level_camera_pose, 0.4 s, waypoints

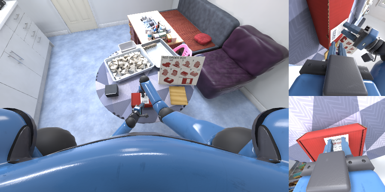R 0 814 455, 0 100 2, 100 -1 7, 30. L -15 781 328, 37 47 80, 0 -86 51, 12. Base. Head 0 62. Camera 897, 0 88 47, 100 0 0
R500704364500600502600499507030 L496695332537547580500414551012 B500500500 E500500

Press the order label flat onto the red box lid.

R500705364501600501600499507030 L495692329537547580500414551012
